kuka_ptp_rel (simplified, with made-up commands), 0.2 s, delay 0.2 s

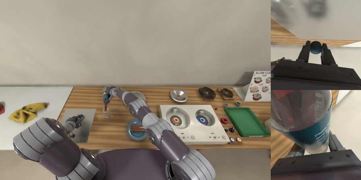R joints -33 98 -11 37 77 13 -28, 657 255 142, 54 61 -58, -7 72 69, 62. L joints 53 43 86 29 106 44 -162, 450 455 54, 80 -5 -60, 15 98 12, 33. Torso joints 872. Base. Head 0 49. Camera 22 4 886, 66 0 -75, 0 -100 0

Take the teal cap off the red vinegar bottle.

R: PTP_REL {A1 -0.15, A2 0.57, A3 -0.37, A4 -1.39, A5 -5.43, A6 0.62, A7 4.48}
R: GRIP(55.3)
L: GRIP(27.3)
